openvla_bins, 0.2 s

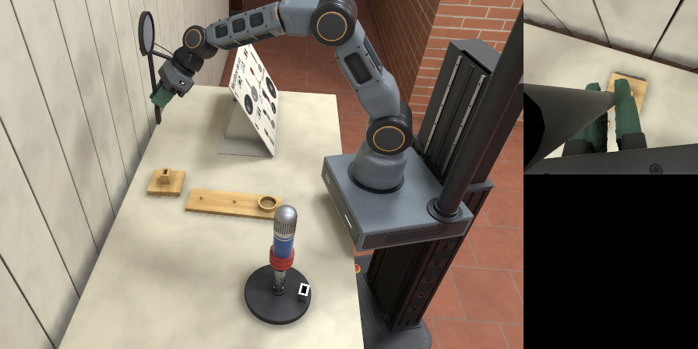R -274 -200 1143, -64 71 30, -38 -63 68, 11. Base. Camera 1753, 4 -75 -66

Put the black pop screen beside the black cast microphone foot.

144 107 102 128 130 129 0 128 128 128
